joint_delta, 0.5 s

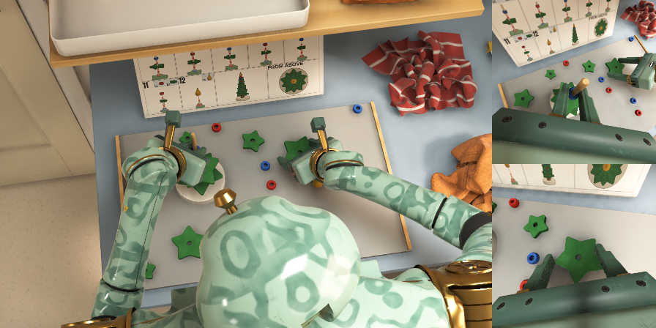R joints 32 33 -63 90 29 -49 51, 505 -138 29, 59 26 -77, 41 -91 0, 73. L joints 15 7 -21 116 49 -99 22, 474 85 179, 52 -38 -77, -59 -81 0, 18. Torso joints 392. Base. Camera -66 71 1333, 39 -6 -92, -15 -99 0

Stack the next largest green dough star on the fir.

R500500500499501501499499 L458522476396422699401499
